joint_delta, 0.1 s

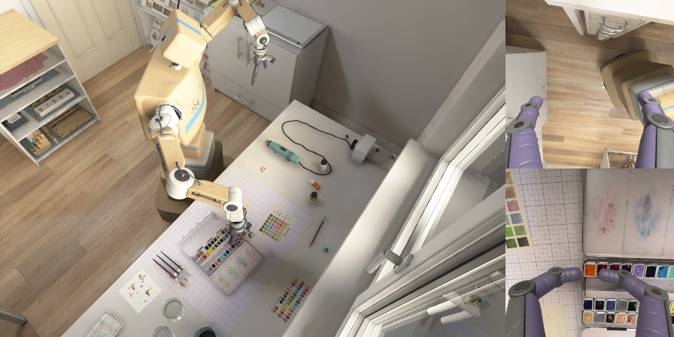R joints 106 67 -121 75 -67 5 -136, 399 -582 19, 11 -8 -99, -59 -81 -1, 20, tips 0 -18 130, 0 18 130. L joints 132 40 -113 112 -83 28 -132, 370 291 192, 0 0 -100, -34 -94 0, 126, tips 0 75 146, 0 -74 147. Torso joints 397. Base. Camera 485 -1114 1406, -5 55 -84, 99 13 2

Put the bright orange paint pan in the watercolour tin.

R500527507503518516482489t500505500i500495500 B500500500
